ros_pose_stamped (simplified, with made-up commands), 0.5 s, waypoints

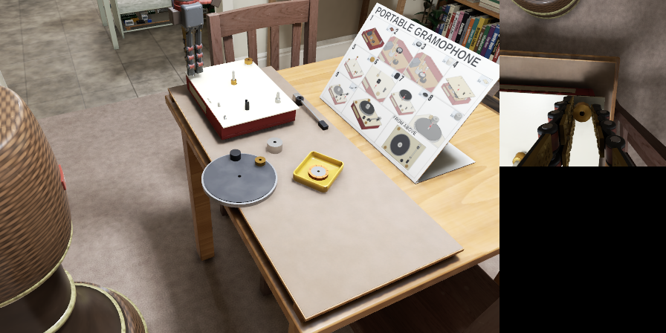R 594 273 118, 0 0 -100, -10 100 0, 22. Base. Camera 294 -766 658, 32 69 -65, 91 -42 0
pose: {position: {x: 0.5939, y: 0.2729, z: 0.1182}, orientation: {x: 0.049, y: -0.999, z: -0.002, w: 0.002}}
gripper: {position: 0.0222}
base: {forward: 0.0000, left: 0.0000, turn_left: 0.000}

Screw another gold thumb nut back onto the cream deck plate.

pose: {position: {x: 0.5941, y: 0.2726, z: 0.1123}, orientation: {x: 0.043, y: -0.999, z: -0.001, w: 0.003}}
gripper: {position: 0.0127}
base: {forward: -0.0001, left: -0.0003, turn_left: -0.001}
